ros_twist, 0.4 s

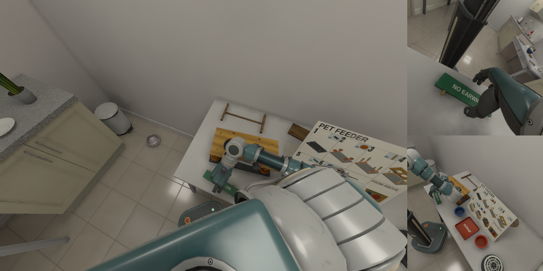R 214 -155 39, 0 0 -100, -60 80 0, 67, tips 15 6 124, 24 87 125, 7 87 125, -10 40 66, -21 40 59. Base. Camera 114 -28 726, 47 -17 -86, -35 -94 0

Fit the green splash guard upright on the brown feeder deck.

twist: {linear: {x: 0.002, y: 0.001, z: -0.013}, angular: {x: 0.01, y: 0.00, z: 0.01}}
gripper: {position: 0.061}
thumb: {thumb_x: 0.000, thumb_y: 0.012, thumb_z: 0.000}
index: {index_x: 0.000, index_y: -0.013, index_z: 0.000}
middle: {middle_x: 0.000, middle_y: -0.013, middle_z: 0.000}
ring: {ring_x: 0.000, ring_y: 0.000, ring_z: 0.000}
little: {little_x: 0.000, little_y: 0.000, little_z: 0.000}
cmd_vel: {linear: {x: 0.000, y: 0.000}, angular: {z: 0.000}}
